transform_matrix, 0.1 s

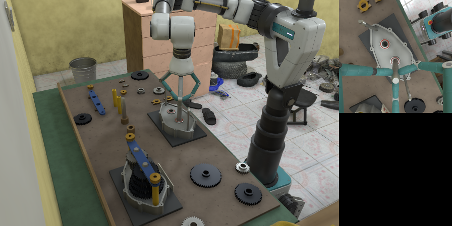R 500 19 967, 0 0 -100, -58 81 0, 13, tips 0 -12 167, 12 6 167, -11 7 167. Base. Camera 870 830 1563, -31 -76 -57, -93 37 1
matrix: -0.814 -0.581 -0.002 0.500 -0.581 0.814 -0.001 0.019 0.002 0.001 -1.000 0.967; gripper: 0.013; thumb: 0.000 -0.012 0.167; index: 0.012 0.006 0.167; middle: -0.011 0.007 0.167
base: 0.000 0.000 0.000

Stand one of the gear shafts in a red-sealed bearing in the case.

matrix: -0.814 -0.580 -0.003 0.501 -0.580 0.814 0.000 0.017 0.002 0.001 -1.000 0.952; gripper: 0.000; thumb: 0.000 -0.009 0.165; index: 0.006 0.002 0.164; middle: -0.005 0.004 0.164
